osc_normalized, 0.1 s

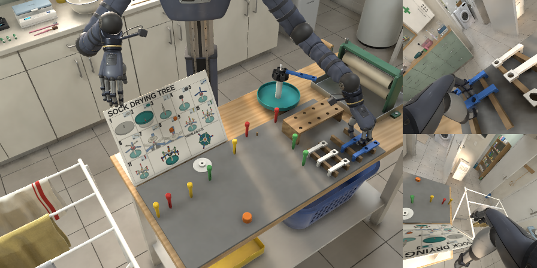R 546 -240 1194, 0 0 -100, 100 0 0, 96, tips 15 -12 123, 21 106 124, 4 106 125, -13 107 122, -28 104 102. L 513 607 907, 0 0 -100, -84 -54 0, 27, tips 15 -25 124, 24 -67 125, 6 -67 125, -10 -40 66, -22 -39 59. Base. Camera 1545 81 1984, -71 -5 -71, -1 100 -5

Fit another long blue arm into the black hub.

[0.000, 0.000, 0.000, 0.000, 0.000, 0.000, -1.00, 0.000, 0.000, 0.000, 0.000, 0.000, 0.000, 0.000, 0.000, 0.000, 0.000, 0.000, 0.000, 0.000, 0.000, 0.000, 0.000, 0.000, 0.000, 0.000, 0.000, 0.000, 0.68, 0.000, 0.007, 0.000, 0.000, 0.000, 0.000, 0.000, 0.000, 0.000, 0.000, 0.000, 0.000, 0.000, 0.000, 0.000, 0.000, 0.000, 0.000]
